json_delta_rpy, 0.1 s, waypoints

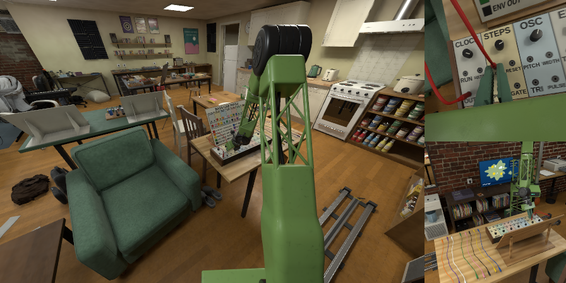R 830 54 864, 50 29 -82, 50 -86 0, 9. Base. Head -2 35. Camera 28 192 1493, 82 -3 -57, -3 -100 0

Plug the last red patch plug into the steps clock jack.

{"arm": {"position": {"x": 0.1, "y": 0.1, "z": -2.5}, "rotation": {"roll": -0.5, "pitch": 0.3, "yaw": -0.1}, "grip": 0.01}, "base": {"forward": 0.2, "left": -0.2, "turn_left": 0.0}, "head": {"pan": -0.1, "tilt": 0.0}}
